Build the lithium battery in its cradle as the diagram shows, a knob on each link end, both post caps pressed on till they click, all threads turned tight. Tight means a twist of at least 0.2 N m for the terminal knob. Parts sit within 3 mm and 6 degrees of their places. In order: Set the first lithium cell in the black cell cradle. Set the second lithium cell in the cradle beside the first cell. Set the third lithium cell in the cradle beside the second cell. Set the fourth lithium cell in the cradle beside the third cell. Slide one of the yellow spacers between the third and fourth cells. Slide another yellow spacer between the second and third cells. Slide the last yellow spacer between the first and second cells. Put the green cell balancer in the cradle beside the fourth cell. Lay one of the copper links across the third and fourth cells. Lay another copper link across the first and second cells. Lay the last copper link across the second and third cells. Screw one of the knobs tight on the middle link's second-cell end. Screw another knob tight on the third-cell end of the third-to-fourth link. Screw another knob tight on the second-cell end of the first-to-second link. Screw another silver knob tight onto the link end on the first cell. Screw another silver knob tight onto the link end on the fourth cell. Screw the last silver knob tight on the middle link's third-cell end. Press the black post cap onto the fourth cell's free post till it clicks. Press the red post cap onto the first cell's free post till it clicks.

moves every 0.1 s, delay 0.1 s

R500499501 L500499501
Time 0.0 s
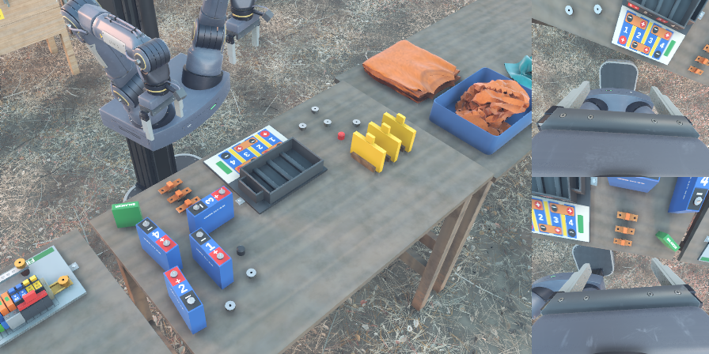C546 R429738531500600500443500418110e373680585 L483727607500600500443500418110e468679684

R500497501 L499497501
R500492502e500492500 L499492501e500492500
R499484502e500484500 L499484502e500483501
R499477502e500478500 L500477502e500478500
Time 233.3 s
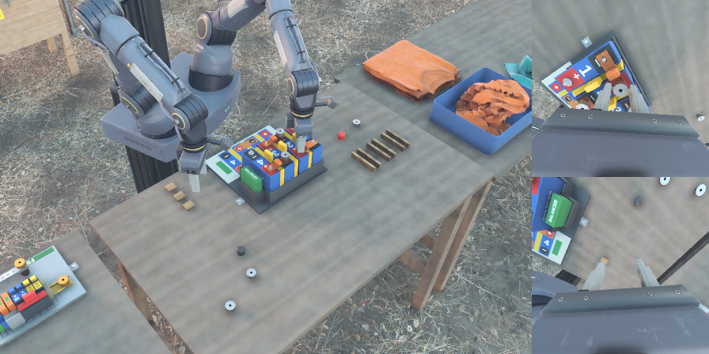C546 R456751492501600500483500401057e402653534 L526767542500600500519500402032e503674609

L500499502499446500500
L500499502500455500500
L500499502500466500500
L499499501500482499500
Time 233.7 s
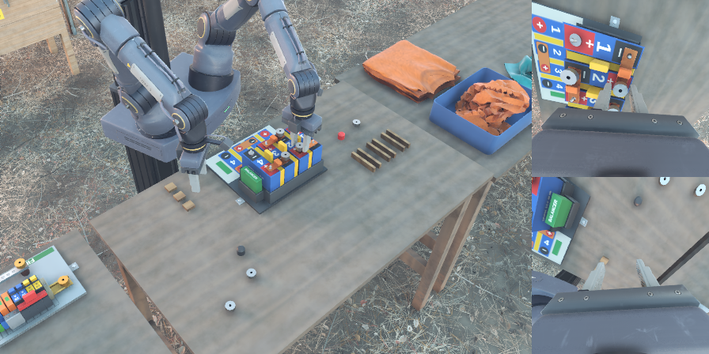C546 R456751492501600500483500401057e402653534 L526767542500600500581500442032e497673606

L499499501500494499500
hold
L500499502500500500468
hold
hold
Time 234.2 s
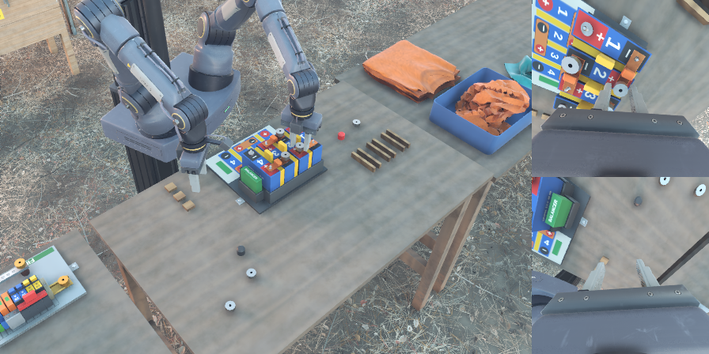C546 R456751492501600500483500401057e402653534 L525767542501600500590500456032e495672605

hold
hold
hold
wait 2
L499500501500524500500e511503505
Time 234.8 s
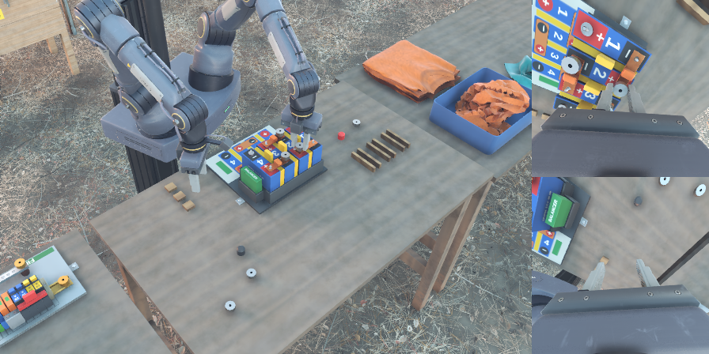C546 R456751492501600500483500401057e402653534 L526767542501600500590500456026e495672605

L499500501500547500500
L499500501500557501500
L499500501500557501500
L499500501500557501500
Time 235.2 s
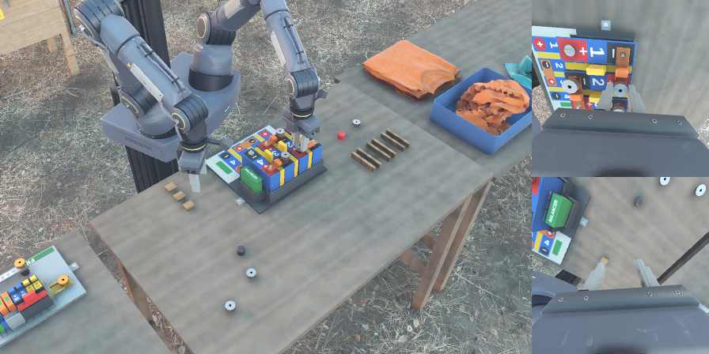C546 R456751492501600500483500401057e402653534 L526767542501600500555500416026e500673608

L499500501500557501500
L499500502500558500500
L499499502500557500500
L499499502501558500500
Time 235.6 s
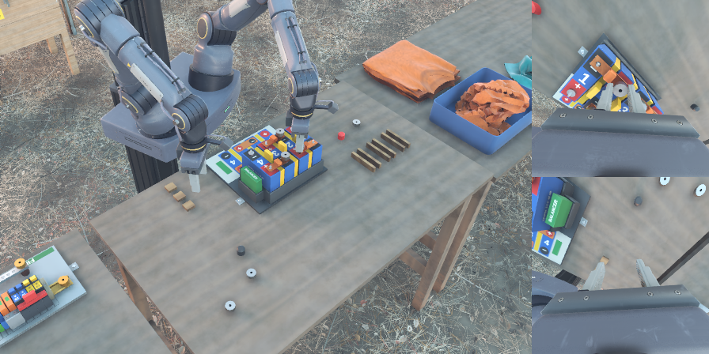C546 R456751492501600500483500401057e402653534 L526767542501600500475500403026e506675611

L499499502501558500500
L499499502501559500500e516511506
L499499502501558500500
L500499501500558500500
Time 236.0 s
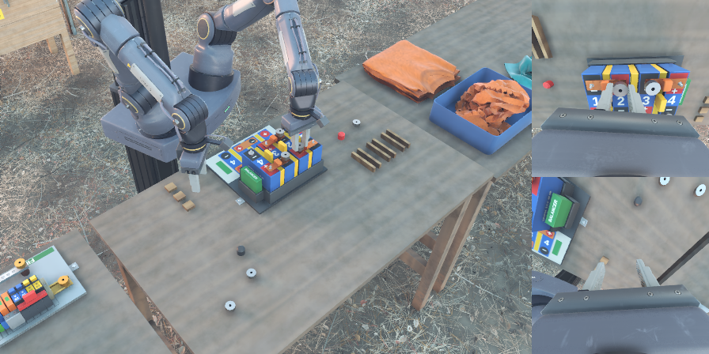C546 R456751492501600500483500401057e402653534 L525767542501600500411500454026e511678614

L500499501500558500500
L500499501500558500500
L500499501500558500500
L500499502500558500500
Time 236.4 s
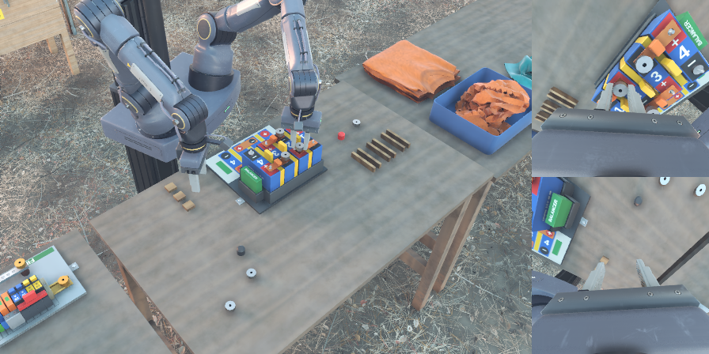C546 R456751492501600500483500401057e402653534 L525767542500600500406500535026e516682616

L500499502500558500500
L500499501501558500500e512514503
L500499501501558500500
L500499501500558500500
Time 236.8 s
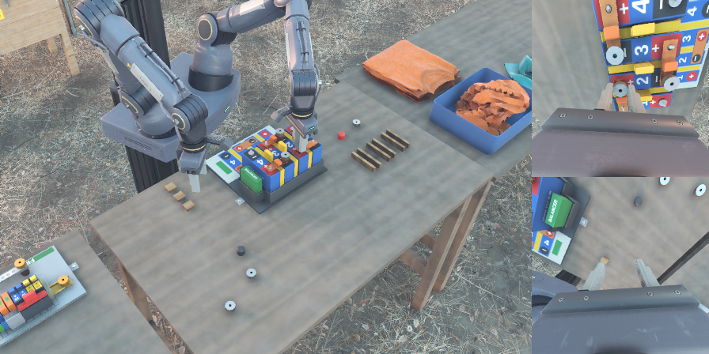C546 R456751492501600500483500401057e402653534 L525767542501600500463500593026e520687618

L500499501500559500500
L500499501500558500500
L500499501500557500500
L500499501500547500500e507512501
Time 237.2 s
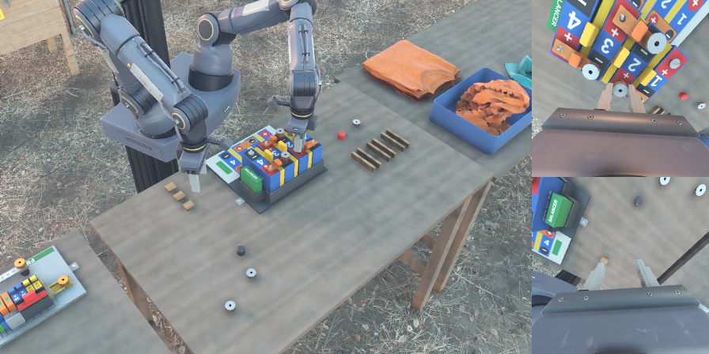C546 R456751492501600500483500401057e402653534 L525767542500600500544500590026e524691619

L500499501500534500510
L500499501500519500506
hold
hold
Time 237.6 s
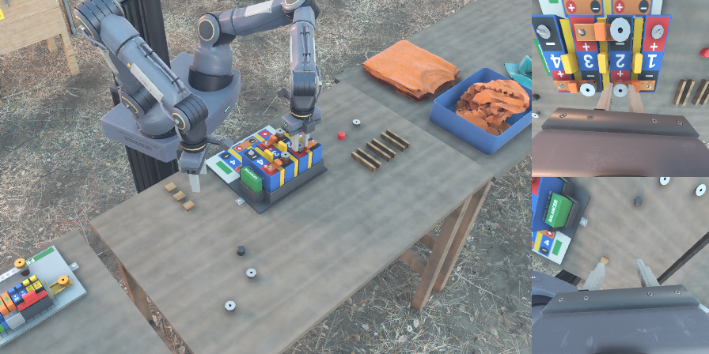C546 R456751492501600500483500401057e402653534 L525767542500600500583500556026e526694620

hold
hold
hold
hold
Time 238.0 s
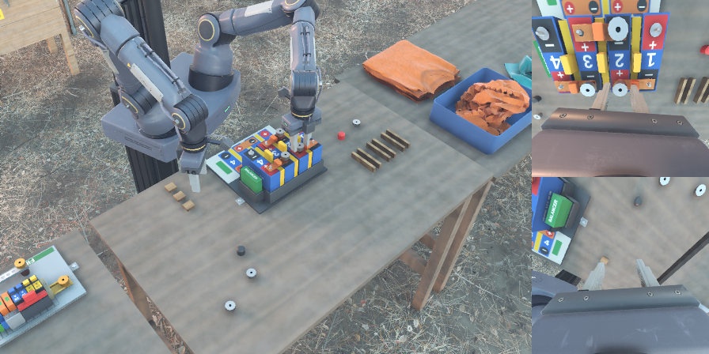C546 R456751492501600500483500401057e402653534 L526767542500600500583500555036e526694620

hold
hold
hold
L499499502500477500500
L499499502500453500500
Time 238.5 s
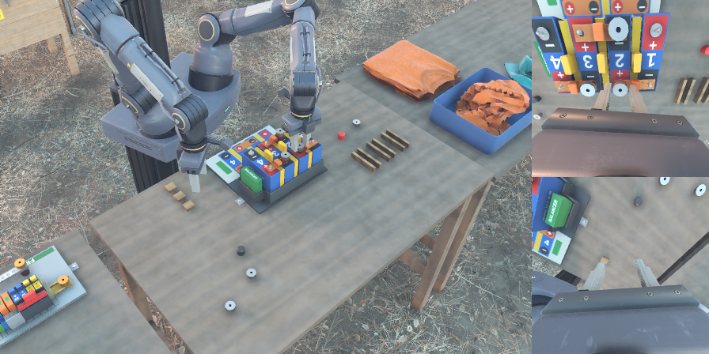C546 R456751492501600500483500401057e402653534 L526767542500600500582500557032e526694619

L499499501500442500500
L500499501500443500500
L500499501500442499500e493492497
L500499501500441499500
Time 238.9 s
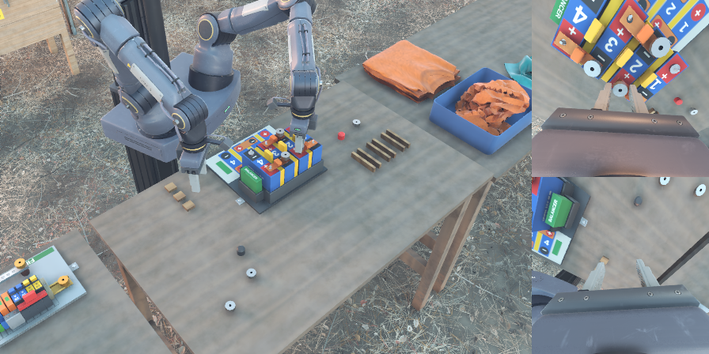C546 R456751492501600500483500401057e402653534 L526767542500600500514500599032e523690618

L499499501499442500500
L500499501499442500500
L499500502500443500500
L499499501500441500500
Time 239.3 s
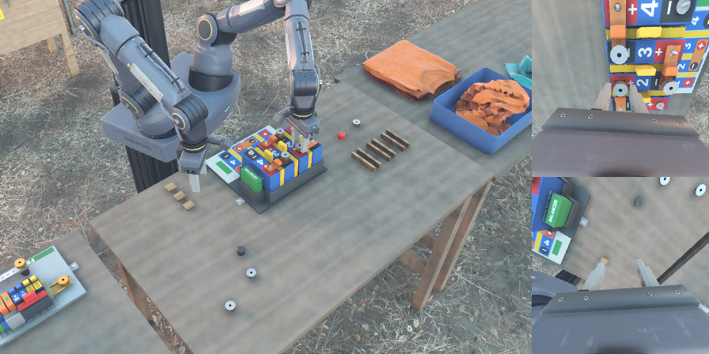C546 R456751492501600500483500401057e402653534 L526767542500600500436500577032e519686617

L500499501500443500500e491492496
L500499502500442500500
L500499502500441500500
L499499501500442500500
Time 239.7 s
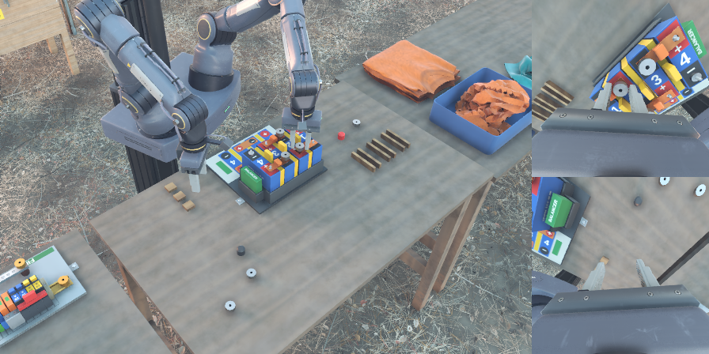C546 R456751492501600500483500401057e402653534 L526767542500600500400500504032e515682615

L499499501500442500500
L499499501500442500500e490494495
L500499501500443499500
L500500501500441499500
